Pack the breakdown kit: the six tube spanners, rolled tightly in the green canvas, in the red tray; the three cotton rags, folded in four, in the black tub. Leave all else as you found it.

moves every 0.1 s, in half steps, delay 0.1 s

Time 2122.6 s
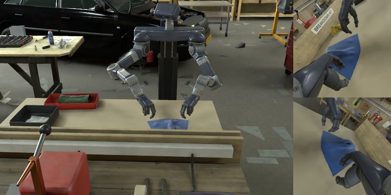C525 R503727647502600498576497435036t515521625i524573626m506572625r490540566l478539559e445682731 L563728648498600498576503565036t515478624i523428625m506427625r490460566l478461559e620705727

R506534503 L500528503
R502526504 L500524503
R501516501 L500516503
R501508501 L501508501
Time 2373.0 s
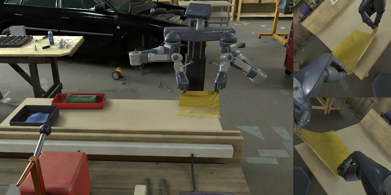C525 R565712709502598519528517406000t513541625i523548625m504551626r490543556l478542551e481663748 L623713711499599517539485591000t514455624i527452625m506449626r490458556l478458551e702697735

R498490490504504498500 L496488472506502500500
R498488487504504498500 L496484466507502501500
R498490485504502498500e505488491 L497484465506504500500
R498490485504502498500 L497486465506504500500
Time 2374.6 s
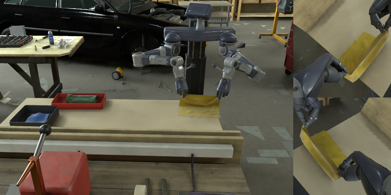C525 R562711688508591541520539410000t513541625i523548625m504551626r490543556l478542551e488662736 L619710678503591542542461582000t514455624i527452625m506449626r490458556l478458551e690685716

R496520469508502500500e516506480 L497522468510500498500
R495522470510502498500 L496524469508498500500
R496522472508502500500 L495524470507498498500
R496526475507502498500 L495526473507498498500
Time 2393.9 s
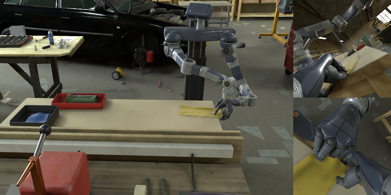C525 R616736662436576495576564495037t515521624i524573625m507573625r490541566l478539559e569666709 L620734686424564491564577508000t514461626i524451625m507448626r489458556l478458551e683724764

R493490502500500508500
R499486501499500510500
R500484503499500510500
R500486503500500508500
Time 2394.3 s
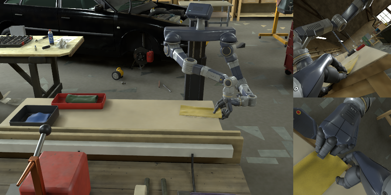C525 R615733662431572495572569495037t515521624i524573625m507573625r490541566l478539559e573665710 L620734686424564491564577508000t514461626i524451625m507448626r489458556l478458551e683724764

R499488504502500507500
hold
R497496503500500503500
hold
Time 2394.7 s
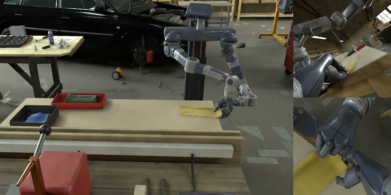C525 R615732662428569496569572496037t515521624i524573625m507573625r490541566l478539559e576665711 L620734686424564491564577508000t514461626i524451625m507448626r489458556l478458551e683724764

R499498501
hold
hold
R500500503t500504500i500496500m500495500
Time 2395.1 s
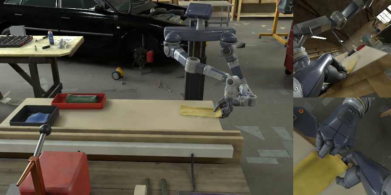C525 R615732662428569496569572496037t515521624i524573625m507573625r490541566l478539559e577665711 L620734686424564491564577508000t514461626i524451625m507448626r489458556l478458551e683724764

R502502504t500505500i500495500
R502504504t500505500i500495500m500495500
R501504501t500504500i500495500m500495500
R501504501t500504500i500495500m500495500
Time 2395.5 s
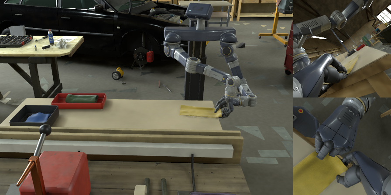C525 R616733662428569496569572496026t515526624i524567625m507567626r490541566l478539559e578665712 L620734686424564491564577508000t514461626i524451625m507448626r489458556l478458551e683724764

R503504503t500504500i500495500m500494500
R503502503t500504500i500495500m500494500
R502502504t500504500i500495500m500494500
R502502504t500504500i500495500m500494500
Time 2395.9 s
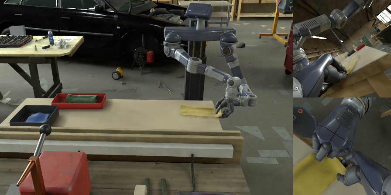C525 R617734662428569496569572496014t515531624i524561626m507559626r490541566l478539559e580666713 L620734686424564491564577508000t514461626i524451625m507448626r489458556l478458551e683724764

R503504503t500504500i500495500m500494500
R503504503t500504500i500494500m500494500
R501502501t500505500i500494500m500494500
R501502501t500505500i500494500m500494500
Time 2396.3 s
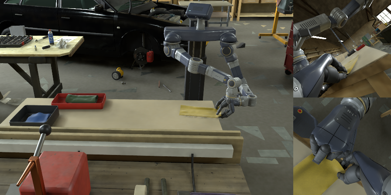C525 R618735662428569496569572496002t515536624i524554626m507552626r490541566l478539559e583667715 L620734686424564491564577508000t514461626i524451625m507448626r489458556l478458551e683724764

R502502504t500505500i500494499m500494499
Rt500507500i500494499
R497500503t500508498i499495499
Rt501519493i497490496m498490494r500500498l501500498
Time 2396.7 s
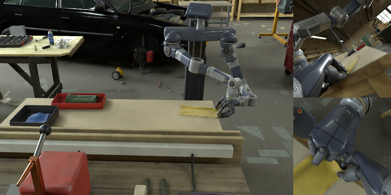C525 R619735662428569496569572496000t515536626i525550626m507550627r490541566l478539559e584667715 L620734686424564491564577507000t514461626i524451625m507448626r489458556l478458551e683724764

R497500503t502529488i495486494m497485492r500500497
Rt503531487i495486494m497484491l501500497
Rt502528488i494487494m498486492r500500497
Ri494489495r500500497l500500498
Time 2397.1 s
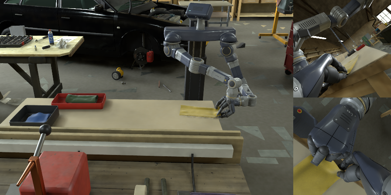C525 R619735662428569496569572496000t516536626i525548625m507548626r490540563l479539556e584667715 L620734686424564491564577508000t514461626i524451625m507448626r489458556l478458551e683724764

Rt502529488i495488495l500500498
Rt503530487i496486494r500500497l500501498
Rm499486492l501501498
R497496503500500497500i493488495r500501497l500501498 L497496503500500497500
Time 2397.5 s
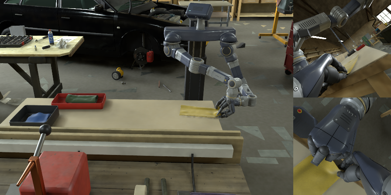C525 R619735662428569495569572496000t516537625i527548625m506547626r490540559l479540554e584667715 L620734686424564491564577507000t514461626i524451625m507448626r489458556l478458551e683724764

R493486502500500492500l500501498 L494488503501500493500
R486476503498500485500r500501498 L490480502501500487500
R480468504499502480500r500501499l500501499 L486472503499500483500
R478464504501502479500r500501499l500501499e418480474 L483468506501500482500e524486489
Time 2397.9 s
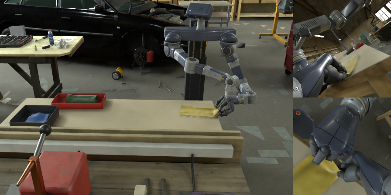C525 R617731662435576495576565495000t516537625i526547625m505546626r490541557l478541552e570665709 L619730686430571491570571508000t514461626i524451625m507448626r489458556l478458551e685723763

R479462505499500477500r500501499 L483468506501498482500
R478466507498500479500r500501499 L482470505499498480500
R476472505501502479500 L480474506499498480500
R478476504501502479500 L480476506501498479500
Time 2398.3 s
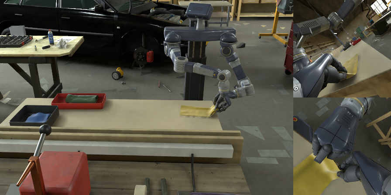C525 R613725663448585495585552495000t516537625i526547625m505546626r490543556l478542551e553662706 L616724686441580491580559509000t514461626i524451625m507448626r489458556l478458551e690720760

R476476505499502477500 L478476507499498477500
R473476505499502477500 L478476507498498479500
R473476505499502477500 L476476508498498479500
R473478505499500477500 L476478508498498479500
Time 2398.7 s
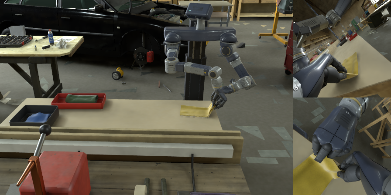C525 R609720664463593494593536493000t516537625i526547625m505546625r490543556l478542551e538663706 L612720687456589489589545510000t514461626i524451625m507448626r489458556l478458551e695715753

R473480505501500479500e442510512 L476480508498498479500e521466454
R470480505501500479500e443512515 L473480508499498480500e516462450
R465480506499502477500e438514519 L469478510498498482500
R461482507500502476500 L466478510496498480500
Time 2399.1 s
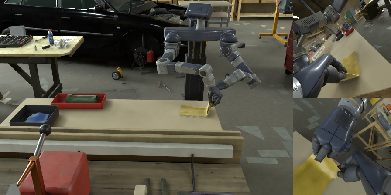C525 R603716665479598494598520492000t516537625i526547625m505546625r490543556l478542551e524666710 L607716688470595488594531511000t514461626i524451625m507448626r489458556l478458551e698707742

R461482507502500477500 L465482511495498479500
R461486507501500479500 L464484510496498480500
R461488507499502477500t502530487 L464486510496498480500
R461490507499502477500 L465488511496498480500
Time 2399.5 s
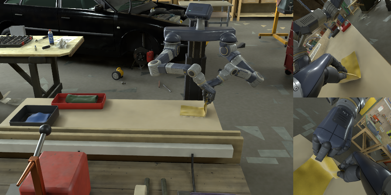C525 R596712666497600494600503491000t516537625i526547625m505546625r490543556l478542551e512672717 L599712690485598484598517511000t514461626i524450625m507448626r489458556l478458551e695699730

R462494509501500479500 L466492510499500480500
R463496507498500479500 L469494510501500482500
R465498506498500479500 L468496508502500480500
R463500507499500477500e472536539 L468498508502500480500
